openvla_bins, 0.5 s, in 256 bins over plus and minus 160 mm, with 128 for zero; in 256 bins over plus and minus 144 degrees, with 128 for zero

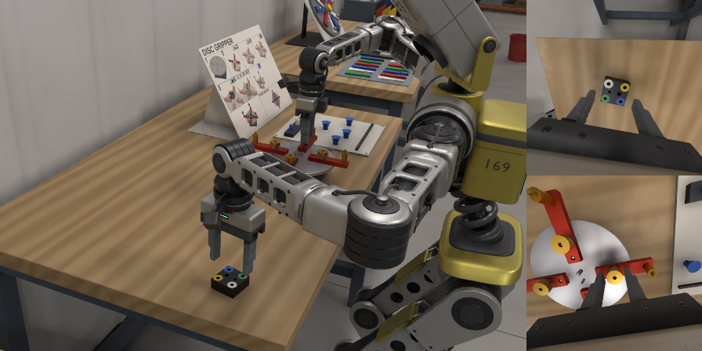R 118 -107 1480, -5 89 45, 34 -41 84, 34. L -59 157 1009, -5 89 45, -83 -29 48, 65. Base. Camera 662, 5 -89 -45

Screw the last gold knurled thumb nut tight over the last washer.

128 128 128 129 104 116 0 128 128 128 128 128 128 150 128 128 128
